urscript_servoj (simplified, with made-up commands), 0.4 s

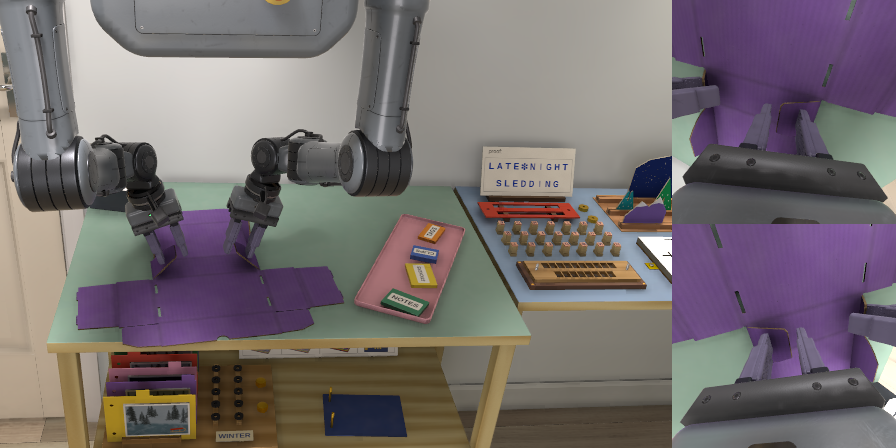R joints -18 -3 -9 89 -33 -67 36, 275 -64 46, -2 30 -95, -5 95 30, 36. L joints -20 -3 -9 91 -30 -65 37, 271 68 46, 2 -31 -95, -4 95 -31, 36. Torso joints 728. Base. Camera -1019 105 870, 83 -23 -50, -22 -97 8
right: servoj([-0.3059, -0.0530, -0.1501, 1.5484, -0.5796, -1.1725, 0.6207])
right: rq_move(157)
left: servoj([-0.3451, -0.0523, -0.1504, 1.5814, -0.5194, -1.1410, 0.6495])
left: rq_move(157)
set_torso([0.728])
set_base([0.000, 0.000, 0.0000])

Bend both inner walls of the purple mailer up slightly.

right: servoj([-0.3917, 0.1049, -0.2940, 1.7139, -0.4267, -1.2476, 0.6701])
left: servoj([-0.4296, 0.1111, -0.3077, 1.7381, -0.3427, -1.2206, 0.6929])
set_base([0.000, 0.000, -0.0001])
